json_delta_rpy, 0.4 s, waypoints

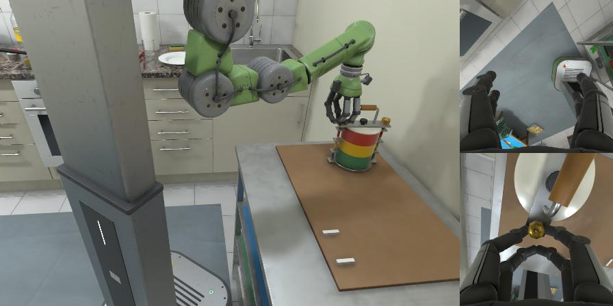R 468 -404 187, 0 0 -100, -53 -85 0, 19, tips 18 -17 146, 18 18 146, -18 5 141, -18 -5 141. L 325 477 195, 0 0 -100, 0 -100 0, 126, tips 18 74 147, 18 -74 147, -18 -74 147, -18 74 147. Base. Camera -460 -579 629, 70 44 -56, 55 -83 3

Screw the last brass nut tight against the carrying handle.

{"right": {"position": {"x": 1.2, "y": 2.3, "z": -1.6}, "rotation": {"roll": 0.0, "pitch": 0.1, "yaw": -9.3}, "grip": 0.03, "thumb": {"thumb_x": 0.3, "thumb_y": 26.8, "thumb_z": -13.0}, "index": {"index_x": 0.0, "index_y": -36.9, "index_z": -20.0}, "middle": {"middle_x": 0.0, "middle_y": -22.9, "middle_z": -13.2}, "ring": {"ring_x": 0.0, "ring_y": 22.8, "ring_z": -13.3}}, "left": {"position": {"x": -0.4, "y": 0.2, "z": 0.0}, "rotation": {"roll": 0.0, "pitch": -0.1, "yaw": 0.0}}, "base": {"forward": 0.0, "left": 0.1, "turn_left": 0.0}}
